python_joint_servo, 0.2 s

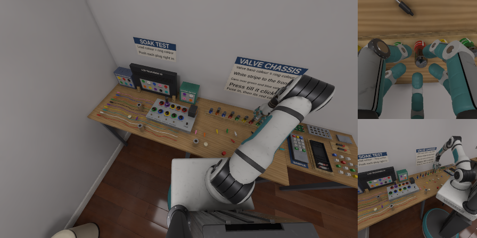R joints 45 50 81 0 49 -57, 507 -442 142, 0 0 -100, 98 21 0, 36, tips 0 -26 147, 25 -8 147, 15 21 146, -15 21 147, -25 -8 147. Torso joints 769. Base. Camera 13 183 902, 55 -1 -84, -2 -100 0
arm.servo_j([0.781, 0.880, 1.407, 0.006, 0.856, -0.998])
arm.gripper.move(0.036)
arm.move_thumb(0.000, -0.026, 0.147)
arm.move_index(0.025, -0.008, 0.147)
arm.move_middle(0.015, 0.021, 0.146)
arm.move_ring(-0.015, 0.021, 0.147)
arm.move_little(-0.025, -0.008, 0.147)
torso.move(0.769)
base.move(0.000, 0.000, 0.000)

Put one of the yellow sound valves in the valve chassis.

arm.servo_j([0.854, 0.954, 1.275, -0.001, 0.910, -1.079])
arm.move_index(0.024, -0.007, 0.147)
arm.move_little(-0.024, -0.008, 0.147)
